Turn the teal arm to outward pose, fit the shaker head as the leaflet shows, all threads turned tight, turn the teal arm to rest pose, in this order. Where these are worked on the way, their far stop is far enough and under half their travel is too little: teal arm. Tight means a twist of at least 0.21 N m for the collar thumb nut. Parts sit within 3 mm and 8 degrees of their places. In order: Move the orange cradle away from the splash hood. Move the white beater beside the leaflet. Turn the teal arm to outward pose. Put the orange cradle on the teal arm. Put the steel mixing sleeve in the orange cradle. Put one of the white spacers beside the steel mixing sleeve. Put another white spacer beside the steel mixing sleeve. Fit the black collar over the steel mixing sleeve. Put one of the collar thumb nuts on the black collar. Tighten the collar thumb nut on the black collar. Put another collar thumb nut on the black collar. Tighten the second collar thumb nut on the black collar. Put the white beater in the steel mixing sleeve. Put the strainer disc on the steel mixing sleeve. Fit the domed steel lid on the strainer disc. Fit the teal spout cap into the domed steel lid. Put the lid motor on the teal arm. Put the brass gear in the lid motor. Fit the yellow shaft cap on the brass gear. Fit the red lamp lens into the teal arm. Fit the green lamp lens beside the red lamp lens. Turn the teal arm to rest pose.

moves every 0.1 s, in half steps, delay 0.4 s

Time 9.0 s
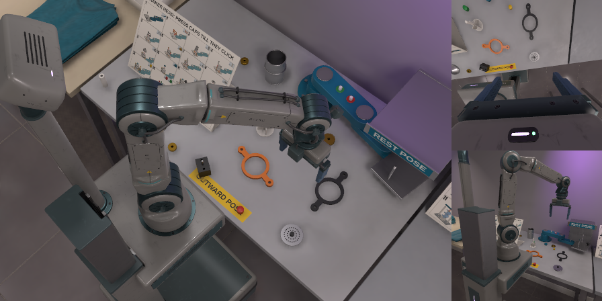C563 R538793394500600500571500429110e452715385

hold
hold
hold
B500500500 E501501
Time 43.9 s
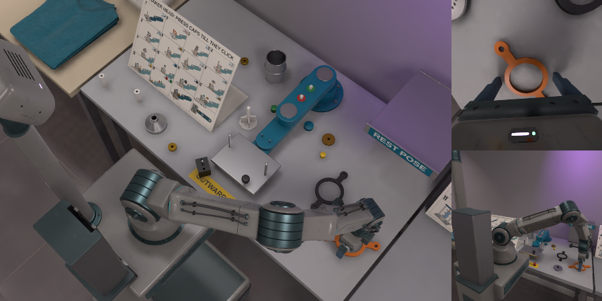C563 R584888372500600500567500574110e521774345

R500500500500500500460
R502500501500500500490
R502500501499500502490
R500500500500500500490
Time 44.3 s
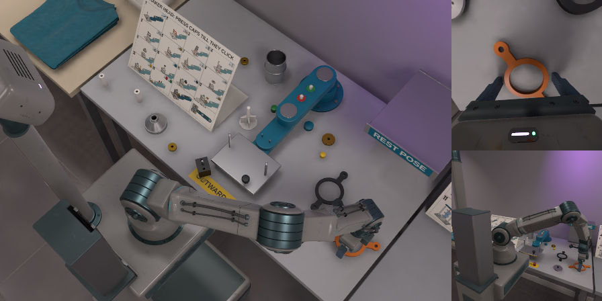C563 R584888372500600500567499574092e521774344

hold
hold
hold
hold
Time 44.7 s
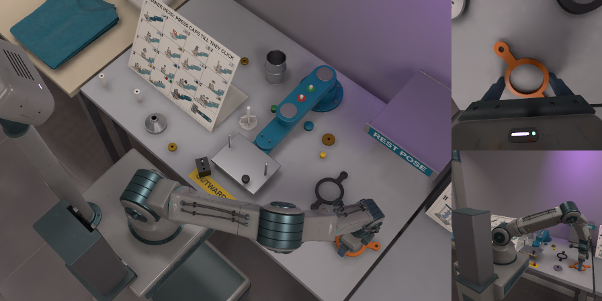C563 R584888372500600500567500574092e521774345

hold
R500488500
R499474502
R498452503
R494434506499502502500
R484414514499504502500
R471404526500506500500e461432506
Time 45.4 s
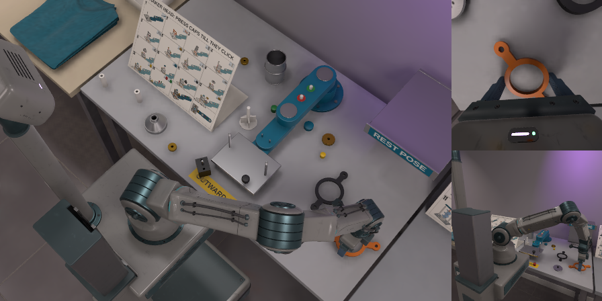C563 R584888372500600500567499574092e521774344

R456408538500510500500
R444420550500512500500
R432438561500514500500
R424454570502516501500
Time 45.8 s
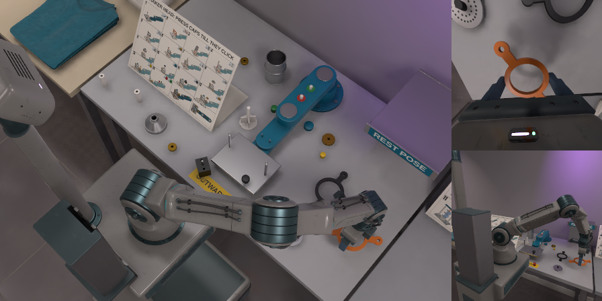C563 R583874374500600500568500574092e517764345

R420466572501516503500
R419470574499516502500
R418472575500518500500
R418472575502518501500e458458539
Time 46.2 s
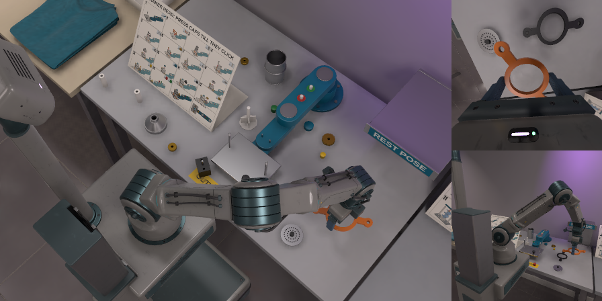C563 R571857384501600500574499567092e506748350

R420474572502518501500e459462538
R420474572500516500500e457464544
R419474574500516500500
R418474575500518500500
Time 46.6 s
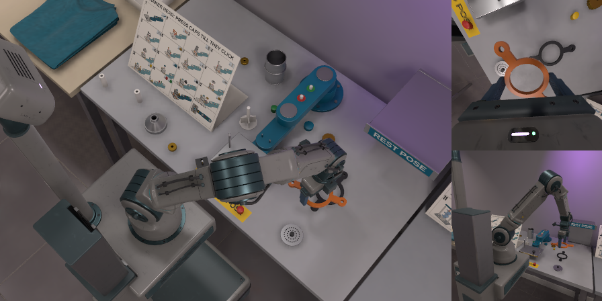C563 R553850399501600500582500557092e497736360

R419472574502518501500
R420474572501516503500
R425486568499514502500
R435504560500514500500
